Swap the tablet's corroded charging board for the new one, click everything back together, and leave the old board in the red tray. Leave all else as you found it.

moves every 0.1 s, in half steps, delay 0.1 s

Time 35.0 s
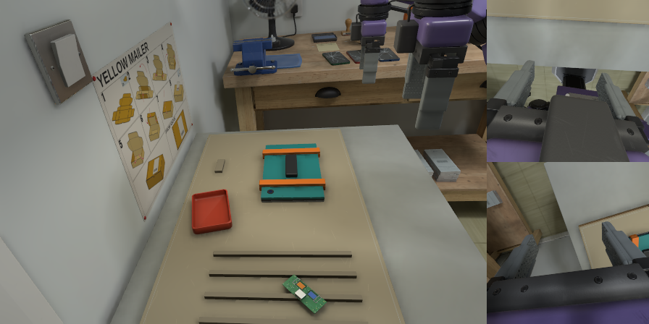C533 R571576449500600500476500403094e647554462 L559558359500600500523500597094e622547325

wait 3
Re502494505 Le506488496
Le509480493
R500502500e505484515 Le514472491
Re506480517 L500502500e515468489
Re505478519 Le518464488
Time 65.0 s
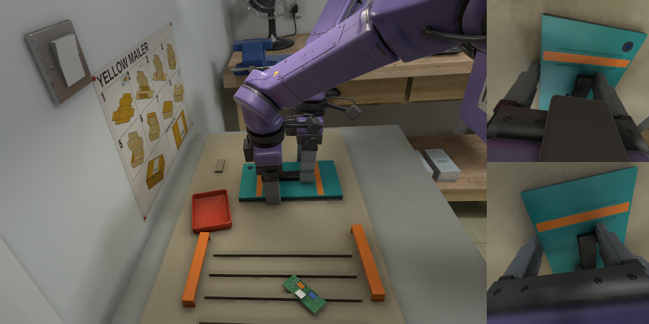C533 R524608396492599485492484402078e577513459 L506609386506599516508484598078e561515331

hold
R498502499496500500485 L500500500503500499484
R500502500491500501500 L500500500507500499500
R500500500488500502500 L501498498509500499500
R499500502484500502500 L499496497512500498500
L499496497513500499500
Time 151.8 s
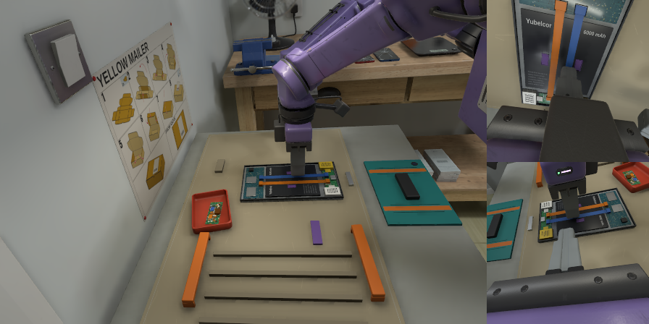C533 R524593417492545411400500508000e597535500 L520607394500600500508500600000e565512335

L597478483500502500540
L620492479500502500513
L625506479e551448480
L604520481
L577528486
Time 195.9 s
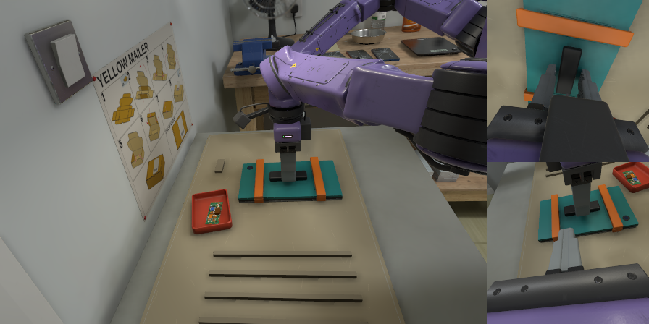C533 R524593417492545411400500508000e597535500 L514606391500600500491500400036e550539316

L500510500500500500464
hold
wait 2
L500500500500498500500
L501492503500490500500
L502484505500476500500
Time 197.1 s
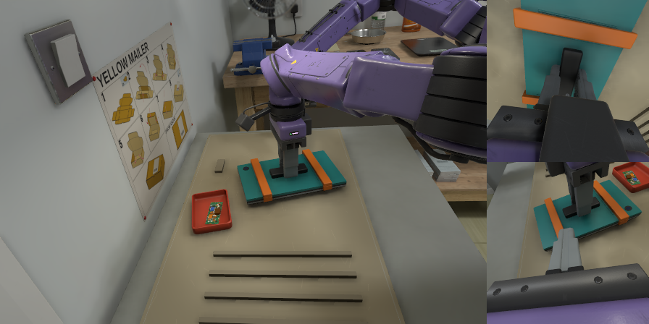C533 R524593417492545411400500508000e597535500 L515604393500600500521500402025e550535318

L507490520500406500500e510472528
L505494519500406500500
L507496520500406500500
L507500520500406500500
L507502520500408500500
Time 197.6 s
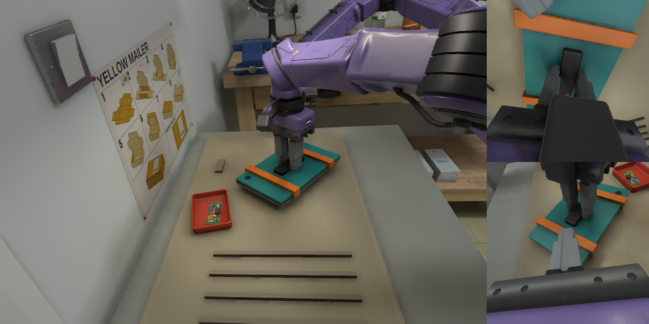C533 R524593417492545411400500508000e597535500 L516603397500600500574500433025e553530324

L506506517500416500500e512482529
L505510515500426500500e509488525
L504516510500446500500e503498519
L502518505500466500500
L503514503
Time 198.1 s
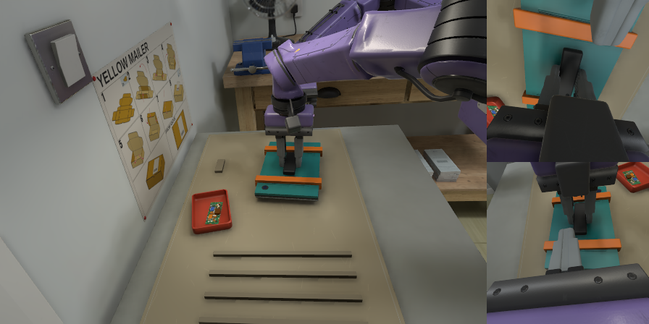C533 R524593417492545411400500508000e597535500 L517605400500600500598500481025e555526329

L502510501500492500511
hold
L501502498
hold
hold
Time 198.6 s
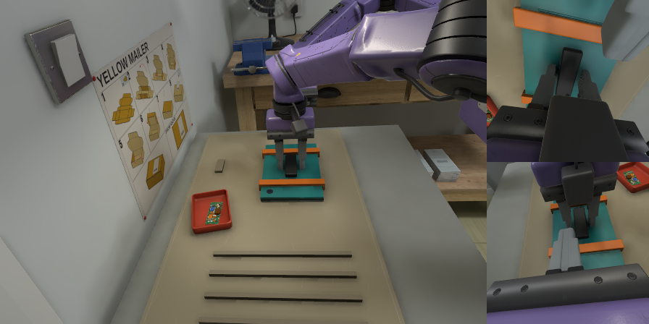C533 R524593417492545411400500508000e597535500 L517607401500600500599500489036e555527330

hold
R507486514500500500540 L504480495
R515472532500500500540 L509458488
R525452555500500500540 L521428470
R532438571500500500530 L535408450
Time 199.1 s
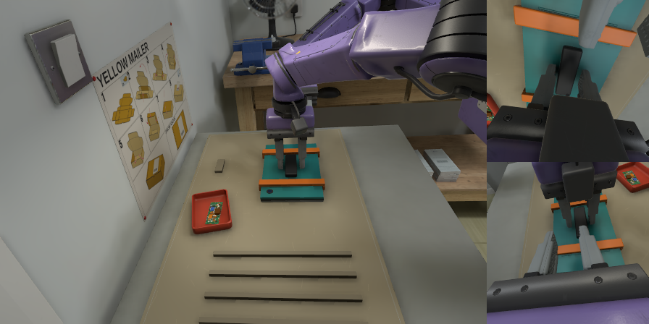C533 R525591419492545411400500509055e601534502 L517604400500600500599500489036e556523328

R533438569 L546396432e535428417
R528448559 L551394426500500500534e540432411
R519466538 L546412432
L538434444
L526462463
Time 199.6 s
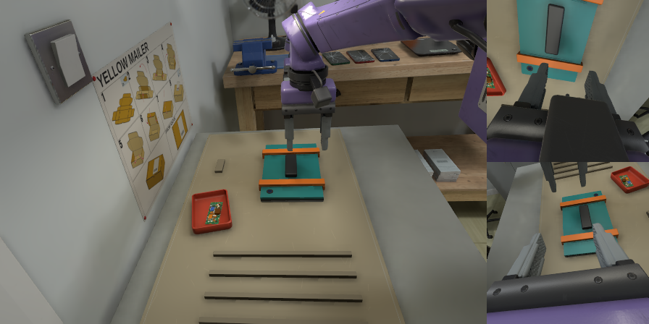C533 R530581430492545411400500509070e611534506 L526586388500600500599500489070e563511313

R501498503
hold
hold
hold
hold
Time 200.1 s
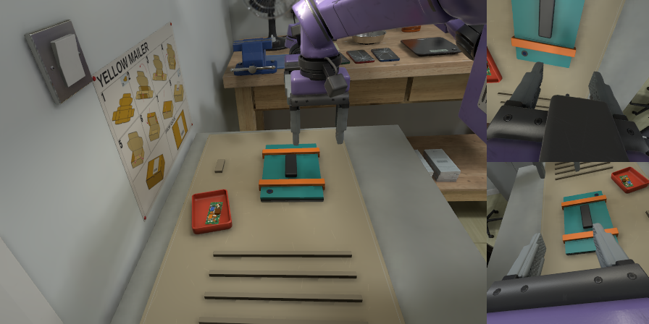C533 R531581431492545411400500508070e612534506 L528582384500600500599500489070e564510311

hold
hold
hold
hold
hold
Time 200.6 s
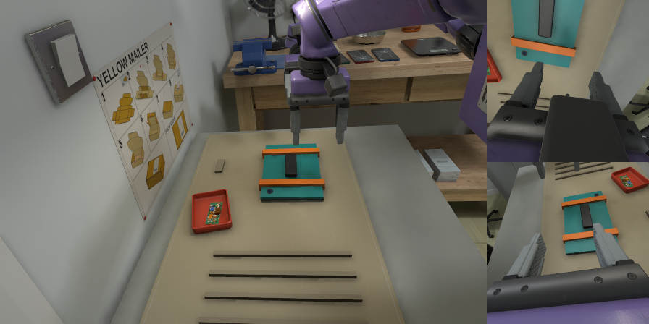C533 R531581431492545411400500508070e612534506 L528582384500600500599500489070e564510311

done
